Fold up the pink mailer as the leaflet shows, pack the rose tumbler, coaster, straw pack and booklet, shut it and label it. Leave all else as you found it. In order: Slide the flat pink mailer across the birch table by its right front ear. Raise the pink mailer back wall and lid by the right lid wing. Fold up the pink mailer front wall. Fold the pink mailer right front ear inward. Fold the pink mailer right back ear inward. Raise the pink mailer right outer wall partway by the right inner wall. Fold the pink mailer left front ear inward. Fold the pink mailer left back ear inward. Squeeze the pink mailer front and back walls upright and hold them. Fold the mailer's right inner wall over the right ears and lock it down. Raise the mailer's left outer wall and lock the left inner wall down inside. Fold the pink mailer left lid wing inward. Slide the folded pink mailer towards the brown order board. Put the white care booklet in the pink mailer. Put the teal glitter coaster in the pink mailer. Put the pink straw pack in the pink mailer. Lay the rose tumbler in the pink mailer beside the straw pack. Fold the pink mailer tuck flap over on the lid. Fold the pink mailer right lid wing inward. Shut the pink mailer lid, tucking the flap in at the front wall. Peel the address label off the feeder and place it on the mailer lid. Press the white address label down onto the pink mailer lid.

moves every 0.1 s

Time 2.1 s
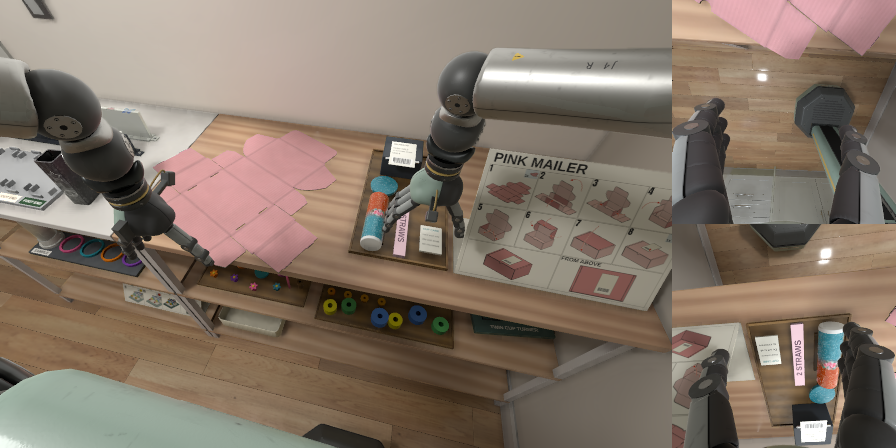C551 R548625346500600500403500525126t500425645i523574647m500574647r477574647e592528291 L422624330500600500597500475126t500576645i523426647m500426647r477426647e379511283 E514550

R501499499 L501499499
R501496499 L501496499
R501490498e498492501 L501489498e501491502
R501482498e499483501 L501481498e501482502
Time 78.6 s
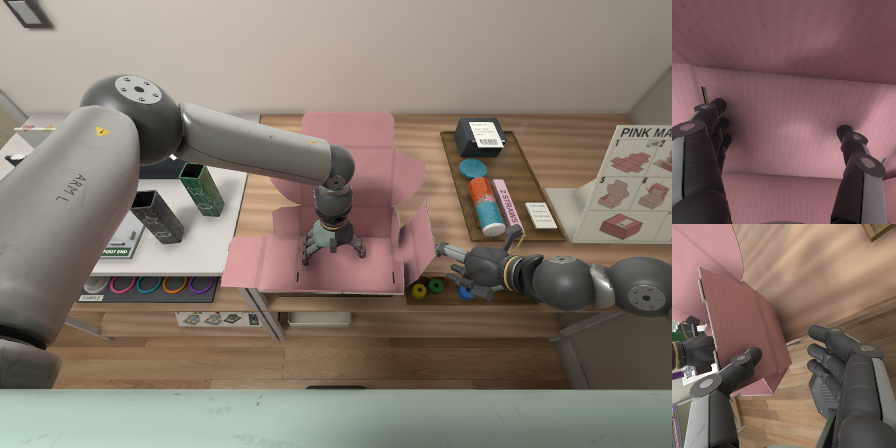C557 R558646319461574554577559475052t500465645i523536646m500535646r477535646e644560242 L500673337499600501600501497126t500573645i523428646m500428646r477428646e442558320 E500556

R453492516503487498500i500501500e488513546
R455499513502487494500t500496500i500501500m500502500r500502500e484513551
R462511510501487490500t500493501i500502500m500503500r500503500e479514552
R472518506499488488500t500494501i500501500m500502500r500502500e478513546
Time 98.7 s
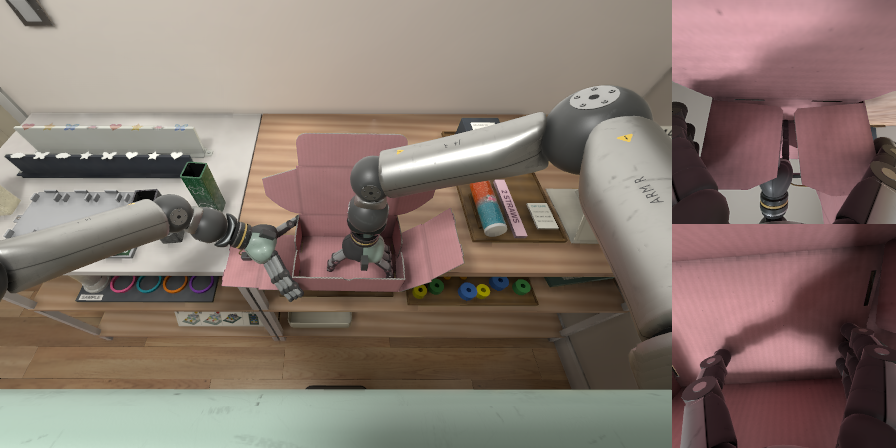C557 R517673327500600500600500498126t500427645i523571646m500571646r477571646e578560316 L484668333583556496508497600126t500603625i523399630m500399630r477399629e382590283 E500556

Ri500499501 L504493504498499496500t500495504r500501501
L501495503498500497500i500501501m500501501r500502502
L500495503499500498500t500498502i500501501r500503502
Rt500504502 L500496504499500498500r500503502
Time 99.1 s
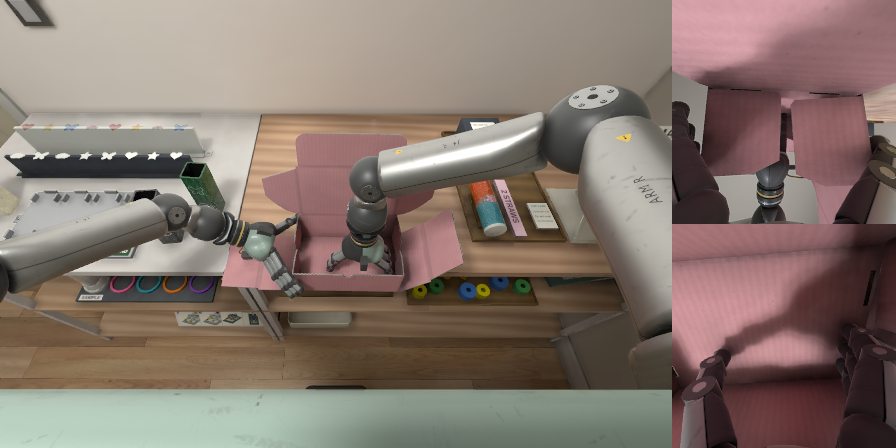C557 R516673327500600500600500498126t500427644i523571647m500571646r477571647e577560316 L483666334585552495507499600126t500599627i523400631m500400630r477400630e382590283 E500556

Rr500495501 L499496503i500501501m500501501
L499497503499501499500t500498502i500501501m500502501
Rm500497501 L499498502
Lt500498502i500501501
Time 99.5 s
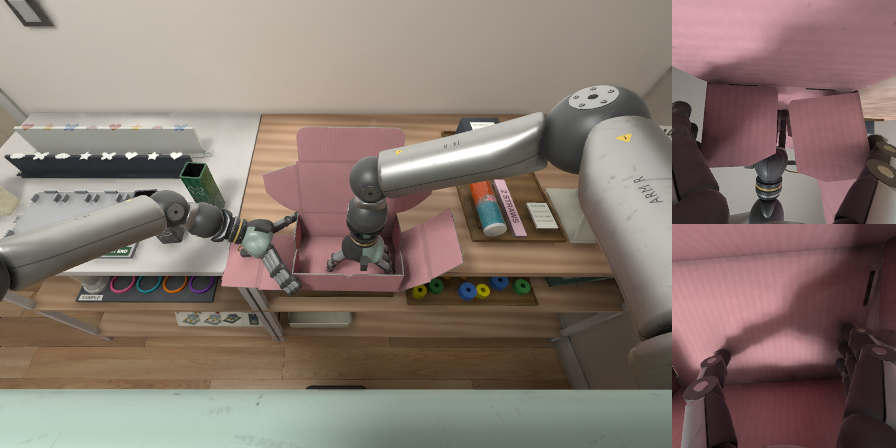C557 R516673327500600500600500498126t500427645i523570647m500571647r477571646e577560316 L482665335586550493508500600126t500598629i523401632m500402632r477401631e382590283 E500556

Li500502501m500501501r500503502
Rt500505502r500495502 Lt500498502
Lm500501501r500503502
L503500499t500498502i500501501m500502501
L504500498t500497502i500502501r500503502
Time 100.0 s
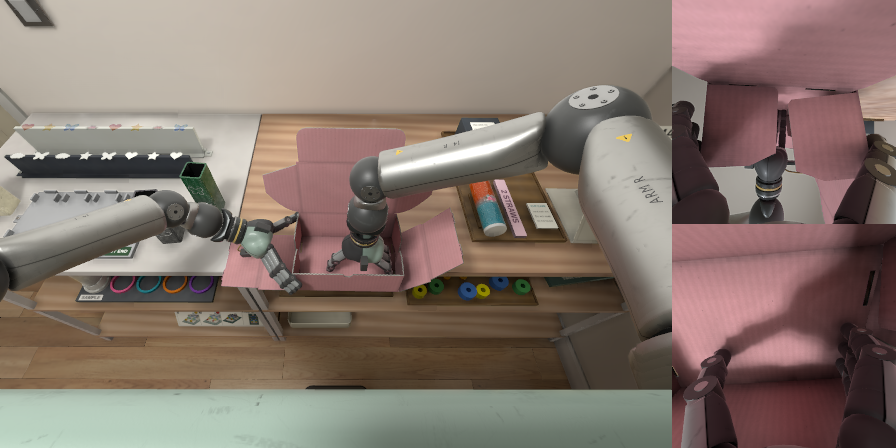C557 R516673327500600500600500498126t500427645i523571647m500571646r477571646e577560316 L483665334586550493508500600126t500597630i523403633m500403633r477403632e382590283 E500556

L506500497m500502501
L507500497
Rr500495502 L507500497
hold
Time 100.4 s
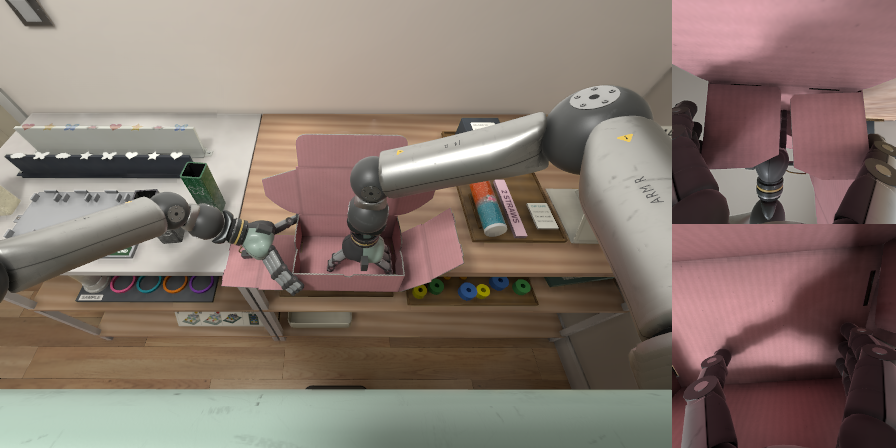C557 R517673327500600500600500498126t500427645i523571647m500571646r477571646e578560316 L484665334586550494507500600126t500597630i523405634m500405634r477403632e382590283 E500556

hold
hold
R498492499t500504501i500497500m500496501r500495501 L503499499
R495472500t500506500i500494500m500493500r500493500
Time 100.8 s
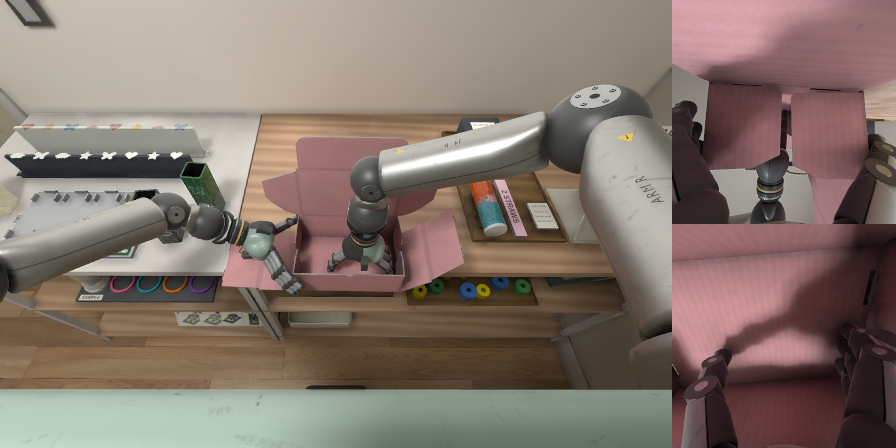C557 R516672327500600500600500498122t500429646i523570647m500569647r477568647e577559315 L484665333586550494507500600126t500596630i523405634m500405634r477404632e382590282 E500556

R496452501504500500500t500508500i500491500m500492500r500493500 L502499499
R501441499509500500500t500509499i500490500m500491499r500492499 L500499498500500500500
R505440498511500500500t500508500i500490500m500490500r500491500 Li500501500r500502501
R510442499511500500500t500507500i500490500m500490500r500490500 Lm500501500r500502501
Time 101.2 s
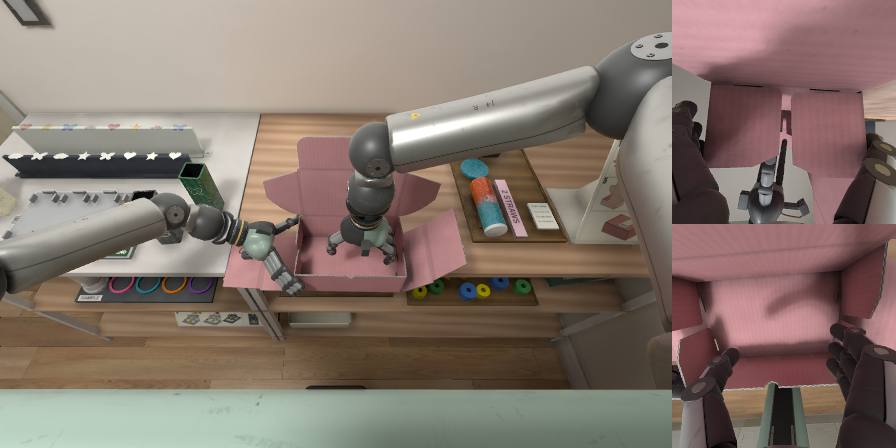C557 R516648327500599511600500498101t500439646i523558647m500558647r477558647e581544314 L484665332586550493508500600126t500595631i523405634m500405634r477405633e382590281 E500556

R524452501510500500500t500506500i500489500m500489500r500489500e525465488
R540465503509500500500t500507499i500489500m500489500r500489500e534466482 Lt500498501i500501500
R552481503507500500500t500507499i500489500m500489500r500489500e545473476 Lt500497503i500501501m500501501r500502502
R559493503505500500500t500508499i500489500m500489500r500489500e552489472
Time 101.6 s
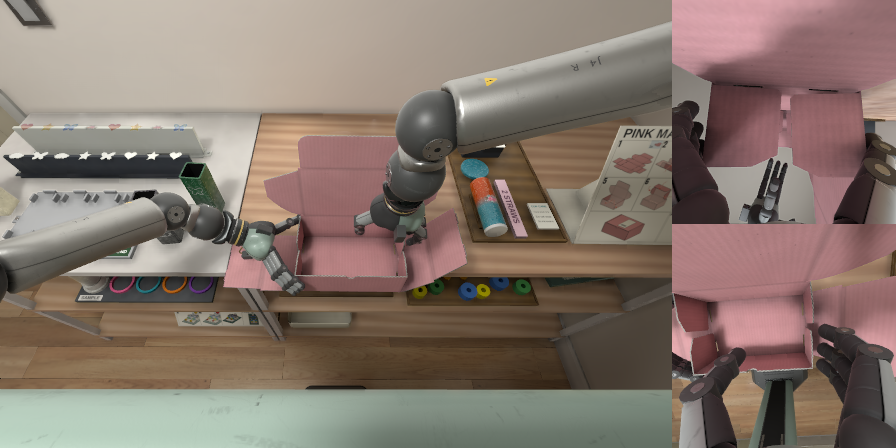C557 R531632329500597525600500498081t500446645i523545647m500545647r477545647e597530306 L484665333586550493508500600126t500594632i523407634m500406634r477405633e382590281 E500556

R561499502504500500500t500509500i500495500m500495500r500495500e556505468 Lr500503502
R561500503504500500500t500509500i500495500m500495500r500495500e559513462 Lt500497502i500501501m500502501
R561500502504500499500t500510500i500496500r500496500 Li500502501r500503502
R560500502504500499500t500505500i500499500m500499500r500500499
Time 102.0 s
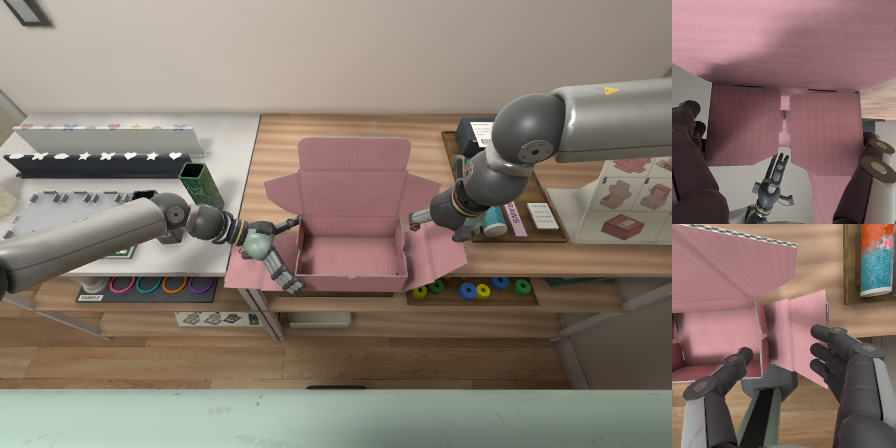C557 R557632330500595531600500498065t500456645i523538647m500538647r477538647e621533288 L483665333586550494507500600126t500593633i523408635m500408635r477407635e381590281 E500556

R559500503504500500500t500511499i500492499m500492499r500492499 Lm500501500
R557501503504501500500t500501500i500499500m500498500r500499500 Lt500497502i500502501m500502501r500504502
R549508504505501500500t500503500
R536518507506500500500m500502500
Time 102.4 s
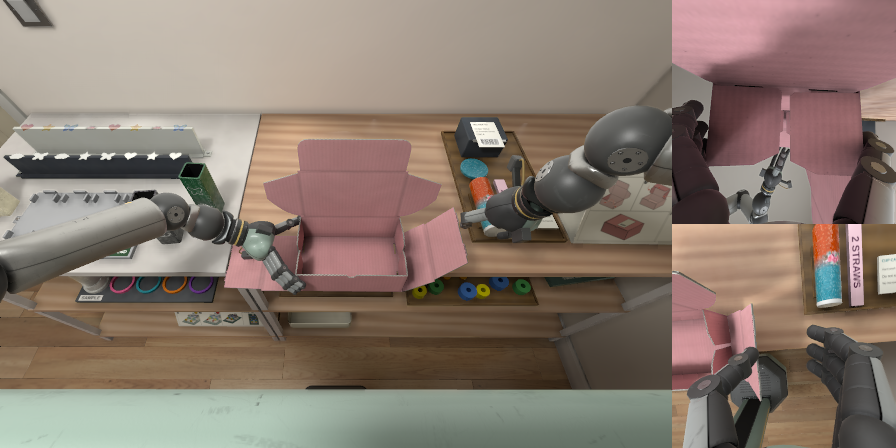C557 R581633332500593537600501497056t500461645i523535647m500535647r477535647e638542266 L483665333586550494508500600126t500592634i523410636m500410636r477409636e381590282 E500556

R518529509506500499500
R503534509506500499500
R497523506
R497507501502500500500 Lt500498502
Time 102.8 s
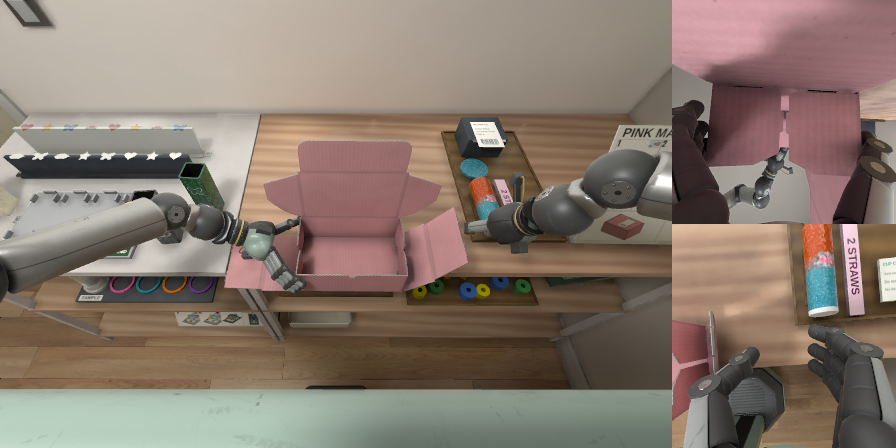C557 R586646336501590543600500497056t500462645i523536647m500536646r477536647e640548263 L483665333586550493508500600126t500591634i523410636m500410636r477410636e381590282 E500556

Li500501500m500501500
R499499498 Lm500501501r500503502
Lt500498501i500502501m500502501
Lt500498501r500503502
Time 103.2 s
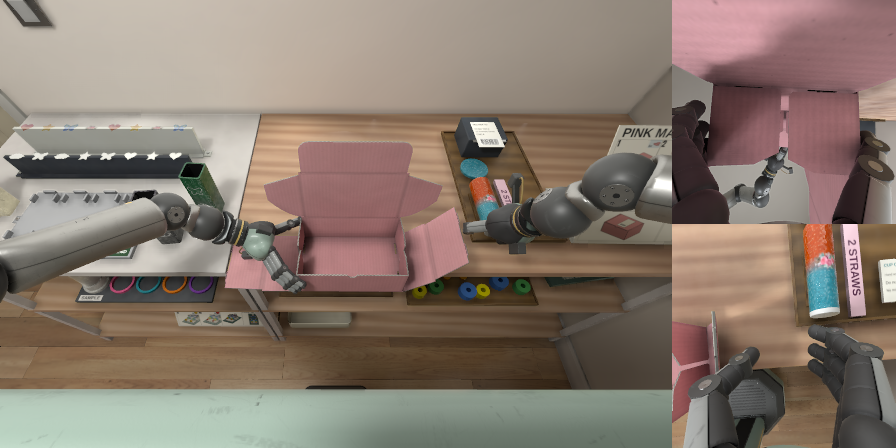C557 R586646336501590544600500497056t500462645i523536647m500536646r477536647e640548263 L483665333586550494507500600126t500591635i523412637m500411637r477410636e381590282 E500556

Lr500503502
L499499498
hold
L500499499
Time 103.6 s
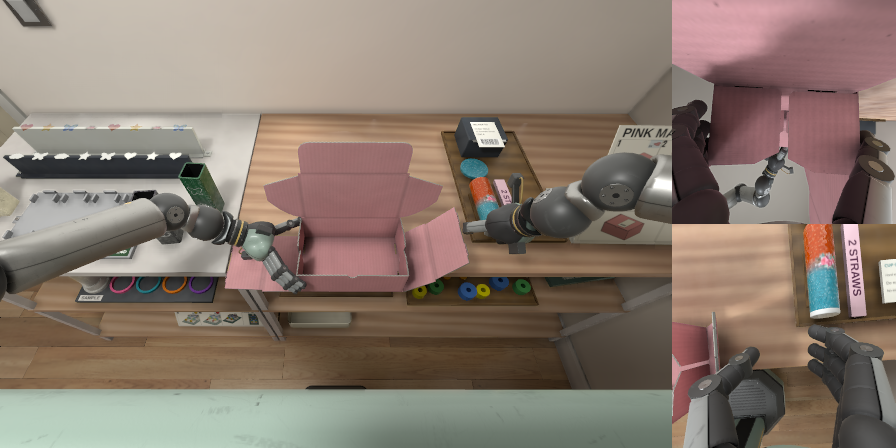C557 R586646336501590544600500497056t500462645i523536647m500536646r477536647e640548263 L483665332586550493508500600126t500590635i523413637m500412637r477411637e381590281 E500556

hold
hold
R486495500500499500500
R473492502501499500500
R467491502 Lr500503502
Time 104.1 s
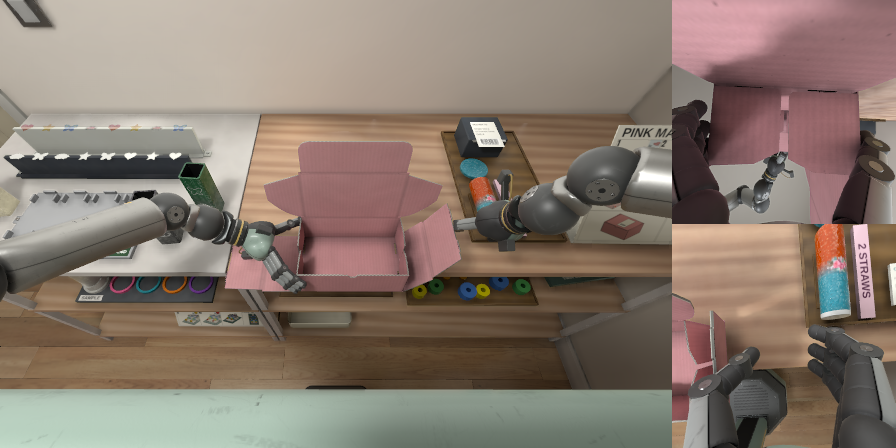C557 R578644337501589545600500498056t500462645i523536647m500536646r477536647e637547268 L483665333586550493508500600126t500590635i523413637m500412637r477411637e381590282 E500556

R467491502501500499500
R467492501e478490532
R468493501502500500500e477492532
R468496501502500501500e477495529
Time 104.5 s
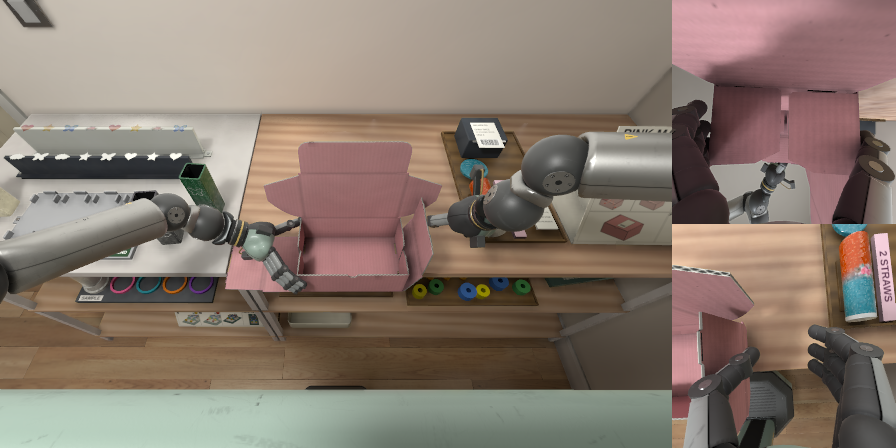C557 R565641338501589546600500498056t500462645i523536647m500536646r477536647e629544281 L483665332586550493508500600126t500590635i523413637m500412637r477412637e381590282 E500556

R468498500502500502500e479499524
R468501501503500507500e489505512
R469505500503500513500t500501500e501511501
R470507499503500517500
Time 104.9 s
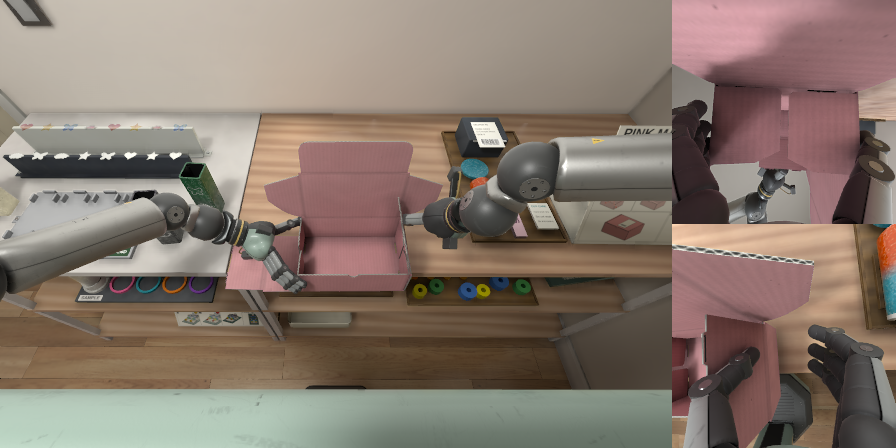C557 R550642338489586550599514498055t500463645i523536647m500536646r477536647e625546287 L483665332586550493508500600126t500590635i523413637m500412637r477412638e382590281 E500556

R471509499503500518500i500499500 Lt500498502m500501501
R472513499503500519500m500499500r500499500 Li500501501
R475514499503500518500 Lt500498501
R485510498502500512500 Lt500497502r500503502
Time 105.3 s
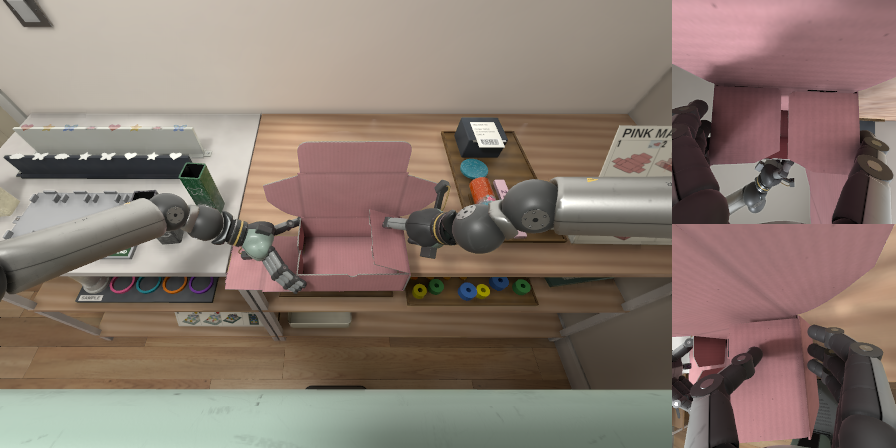C557 R538648339468578553592539498052t500465645i523535647m500535646r477535647e629556282 L483665333586550494507500600126t500590636i523413638m500413638r477412638e381590281 E500556

Rt500497500 Lt500497502i500501501m500501501
Rt500497500
Rt500497500
R499502499 Lt500497502
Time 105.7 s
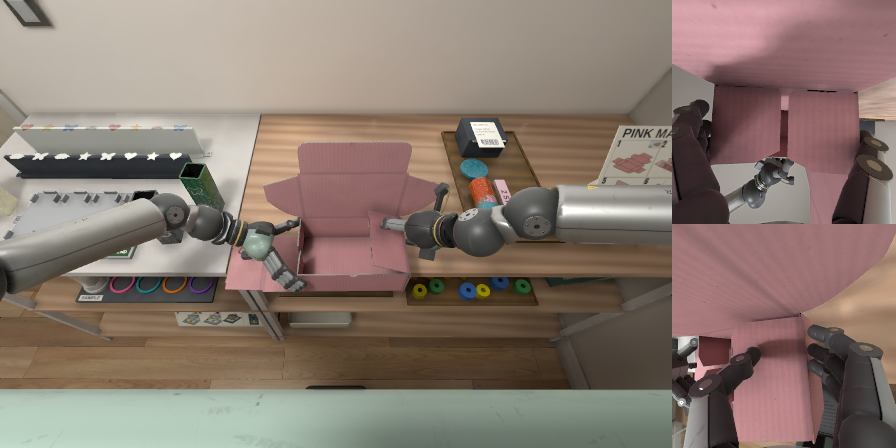C557 R538648339466577554591540499054t500464645i523535647m500535646r477536647e630557280 L483665333586550494507500600126t500590636i523414639m500413639r477412638e381590281 E500556

R495516499502500496500t500497501 Lr500504502
R491530499504500491500t500500501i500498500m500498500 Li500501500
R493528499504501488500t500504500r500497500
R496520499504501486500t500516497i500492499m500493499r500490499e472508528
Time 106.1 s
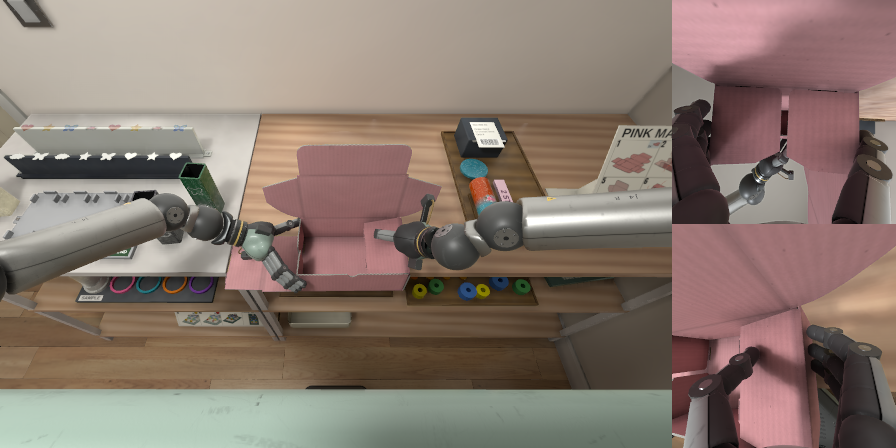C557 R536657339478579558596528500054t500463645i523534647m500535646r477538647e623562288 L483665333586550494507500600126t500589636i523415639m500414639r477413638e381590282 E500556

R499519498502500483500t500526493i500488497m500487497r500484497
R502520499498500481500t500520495i500491498m500488498r500486498 Lm500502501r500503502
R502520500493500484500t500518495i500488498m500485498r500484498
R501519500489500488500t500513497i500486498m500484498r500485498
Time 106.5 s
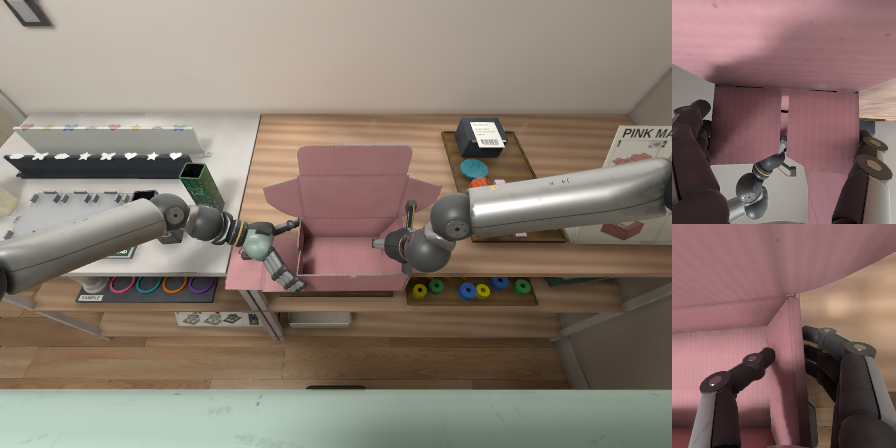C557 R538666339497585553600504500024t500483640i523525645m500525645r477526645e609565300 L483665332586550494507500600126t500589636i523415639m500414639r477412638e381590281 E500556

R502516500489500493500t500511497i500485497m500484497r500486497 Lm500503502r500503502
R502511499492500498500t500509498i500485497m500485497r500488498
R501506499495500500500t500505500
R501502498t500502501m500490498
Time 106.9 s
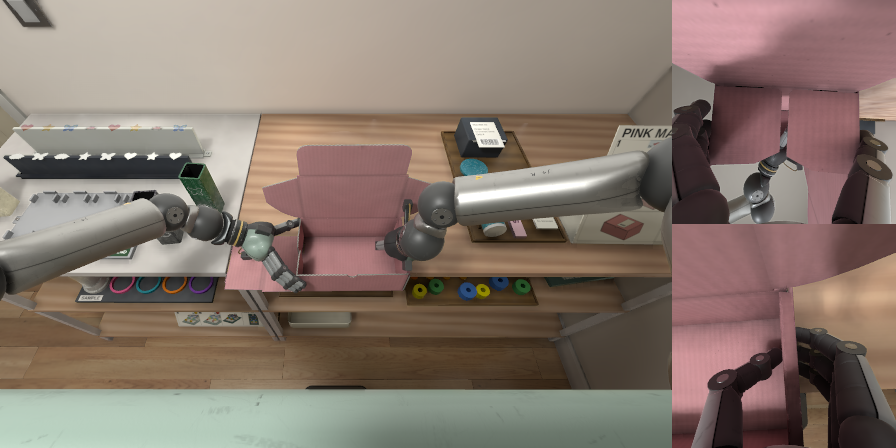C557 R540669339501590544600500499008t500490639i523516644m500516644r477517644e605566303 L483665332586550494507500600126t500589636i523415639m500414639r477412638e381590281 E500556

R500499498t500499502i500492499m500493499r500496500
R500498498t500500501r500496500
R500497499t500502500i500493498m500493498r500496499
R501496499t500506498i500492497m500492497r500494498
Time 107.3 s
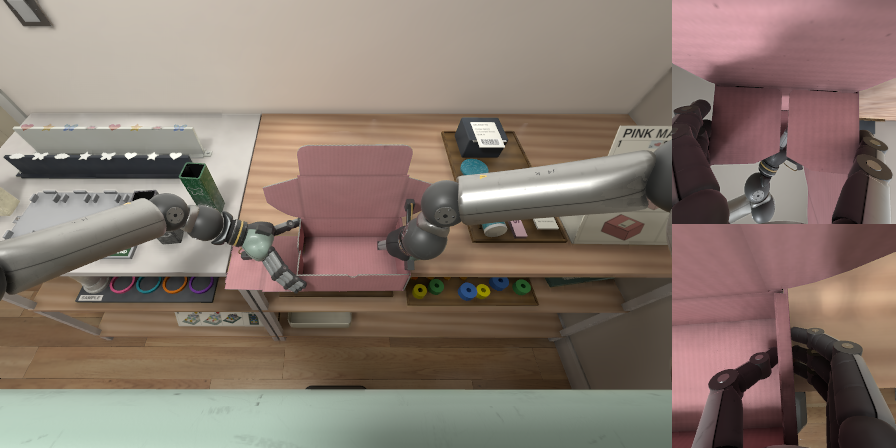C557 R541669339500590544600500499007t500489641i523514645m500514644r477515644e606565302 L483665332586550493508500600126t500589636i523415639m500414639r477412638e381590281 E500556

R501495499t500513494i500489496m500489496r500491497
R501495499i500489496m500489496r500492497 Lm500504501r500502501
R502495499501500500500t500513493
R502494499t500518491i500485494m500485494r500488496
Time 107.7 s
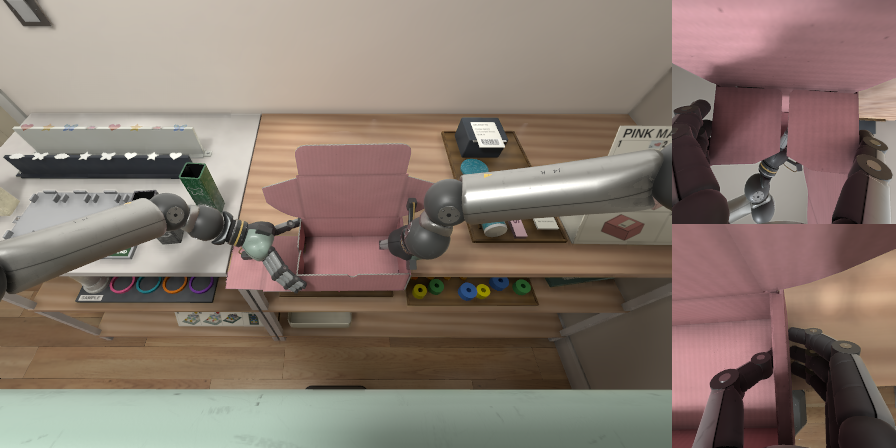C557 R542667339500590544600500499004t500490641i523512644m500512644r477513644e607564301 L483665332586550493508500600126t500589636i523415639m500415639r477412638e381590281 E500556

R502495499502500500500t500516493i500486495m500486495r500489497 Lm500502501
R501496500t500511496i500490497m500490497r500493498
R501497499t500510496r500494498
Rt500511495 Lm500502502
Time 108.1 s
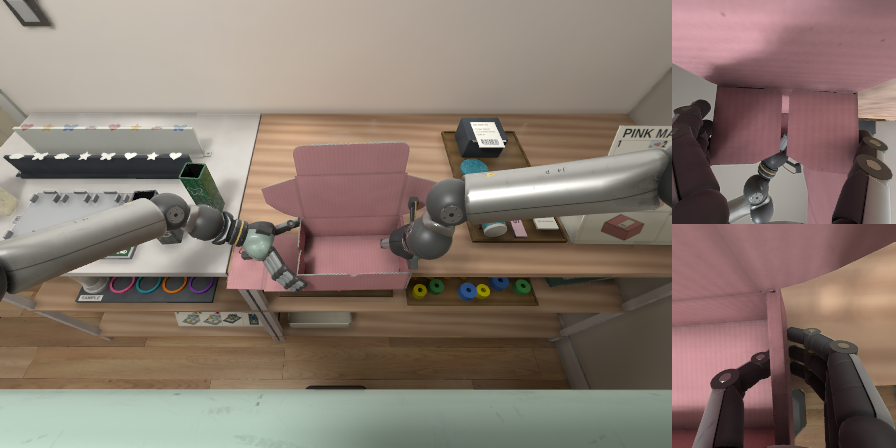C557 R542666339500589545600500499004t500489642i523511645m500511645r477512645e608564301 L483665332586550493508500600126t500589636i523415639m500415639r477412638e381590281 E500556

Rt500513495i500489496m500489496r500492498
Lr500501501
Lm500503501
Rt500514494i500489495m500488495r500491497
Lr500502501
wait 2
R501499498
hold
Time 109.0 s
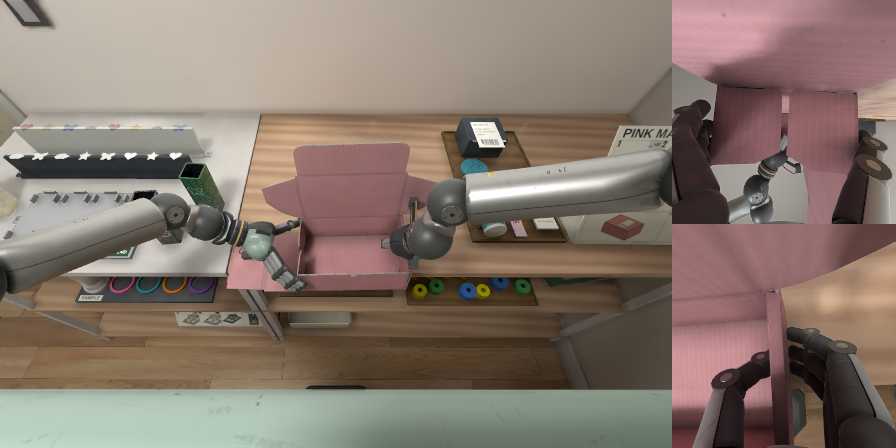C557 R542666339500589545600500499004t500489643i523511645m500511645r477511645e608564301 L483665332586550493508500600126t500589636i523415639m500415639r477412638e381590281 E500556

Li500500501
Lt500497502m500503502
Li500501501m500504503
R500501498503499499500t500511496i500490496m500490496r500493498 L494498499t500498501i500501500m500502501r500501500
R501504498509499497500t500509497i500491497m500491497r500495498 L483495498t500501500i500500499m500500499r500500501
R501506498511500497500t500507498i500492497m500492497r500496499 L475493496503499503500t500501499i500498499m500499499r500499499
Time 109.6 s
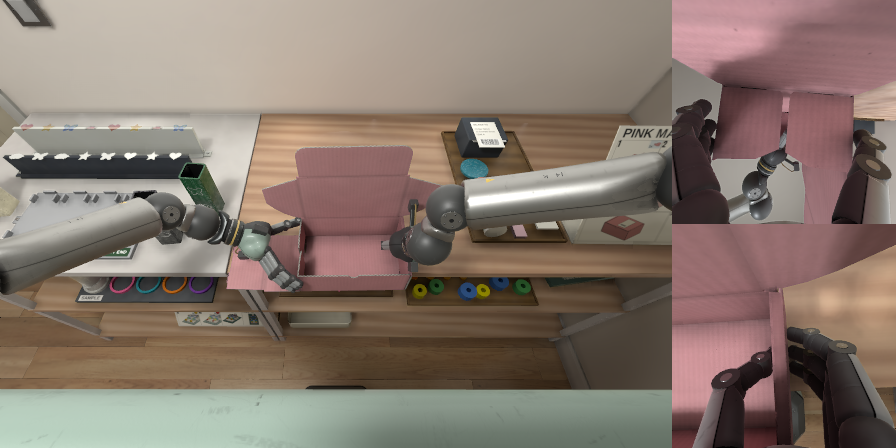C557 R542667338502586550600498500004t500489643i523511646m500511646r477511645e607565301 L480664332586550493508500600126t500588637i523416640m500417640r477413638e379589280 E500556

R500506498509500498500 L473492493507498507500t500504497i500495497m500494496r500496497
R500507498507500499500t500509497i500490496m500491496r500496499 L472492489512496511500t500507494i500491494m500490494r500493495
R500507497506500499500t500511496r500495499 L471491486516494516500t500510491i500488492m500487492r500490493
R500510497506499499500t500514494i500492497m500493498r500494498 L472492484518494518500t500511490i500487492m500487492r500489493
